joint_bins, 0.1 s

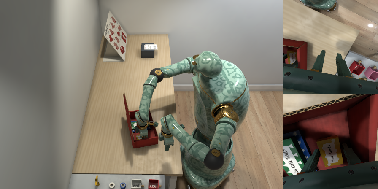R joints 109 -10 -116 61 131 -82 87, 545 79 15, 0 0 -100, -6 100 0, 63. L joints 125 59 -105 126 132 -103 97, 431 246 136, 0 0 -100, 1 100 0, 30. Torso joints 207. Base. Camera 682 1051 1389, -10 -70 -71, -99 16 -2

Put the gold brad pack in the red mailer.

132 129 130 132 131 126 131 145 129 128 132 127 129 128 122 71 128 128 128 128
